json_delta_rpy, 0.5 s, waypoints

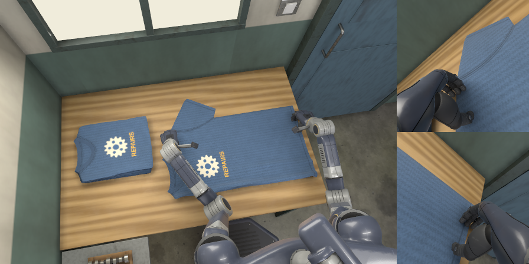R 600 -321 20, 0 0 -100, 100 0 0, 45, tips 15 17 124, 21 77 126, 4 77 126, -12 78 122, -28 79 110. L 599 287 16, 0 0 -100, -100 0 0, 45, tips 15 -16 124, 21 -77 125, 4 -76 125, -13 -77 122, -27 -80 110. Base. Camera 103 273 1314, 38 -8 -92, -16 -99 2

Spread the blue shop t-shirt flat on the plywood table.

{"right": {"position": {"x": 0.4, "y": 0.9, "z": -1.8}, "thumb": {"thumb_x": 0.1, "thumb_y": -0.3, "thumb_z": 0.0}, "index": {"index_x": 0.0, "index_y": 0.2, "index_z": 0.0}, "middle": {"middle_x": 0.0, "middle_y": -0.3, "middle_z": 0.3}, "ring": {"ring_x": 0.0, "ring_y": -0.2, "ring_z": 0.0}, "little": {"little_x": 0.0, "little_y": -0.1, "little_z": 0.0}}, "left": {"position": {"x": -0.6, "y": 0.1, "z": -5.6}, "rotation": {"roll": 0.0, "pitch": 0.5, "yaw": 0.0}, "thumb": {"thumb_x": -0.1, "thumb_y": -0.6, "thumb_z": 1.0}, "index": {"index_x": 0.9, "index_y": -0.5, "index_z": 0.9}, "middle": {"middle_x": 0.0, "middle_y": -1.0, "middle_z": 1.0}, "ring": {"ring_x": 0.0, "ring_y": 0.3, "ring_z": 0.0}, "little": {"little_x": 0.0, "little_y": 0.1, "little_z": 0.0}}}
